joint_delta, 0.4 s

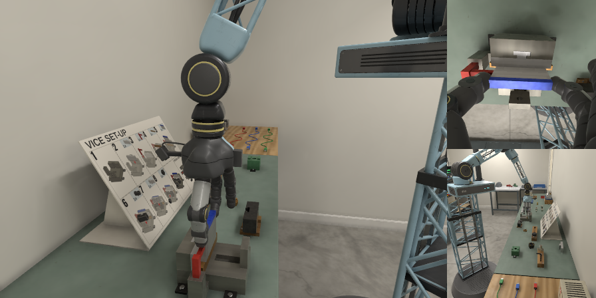R joints -94 60 -18 101 39 25 98, 176 645 123, 1 1 -100, 65 -76 0, 79, tips 0 -53 176, 30 98 176, 0 49 178, -30 94 176. Torso joints 827. Base. Camera -218 911 401, 76 -59 -26, -61 -79 0

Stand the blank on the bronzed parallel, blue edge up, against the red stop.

R501502501498500499499502t500499500i500500500m500501501r500500500 B500500500
